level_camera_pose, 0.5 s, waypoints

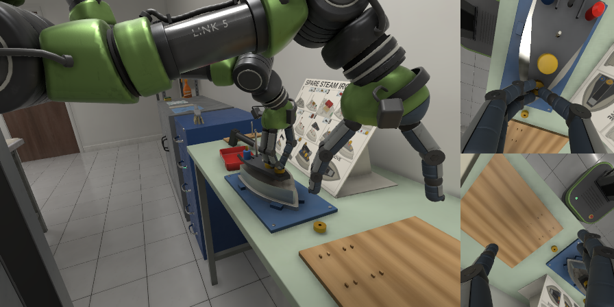R 178 170 298, 0 100 0, -94 0 34, 126, tips 0 -73 145, 12 71 147, -12 72 147. L 103 237 560, 0 100 0, 82 0 57, 3, tips 0 10 145, 12 -10 146, -12 -9 146. Base. Camera 344, -3 35 94, 100 8 0
R544543324500600500406500534126t500500500i500500500m500500500 L526559390500600500582500557003t500500500i500500500m500500500 B500500500

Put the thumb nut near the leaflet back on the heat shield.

R545543325 L525558390500600499600500491004t500501501i500501500m500499500
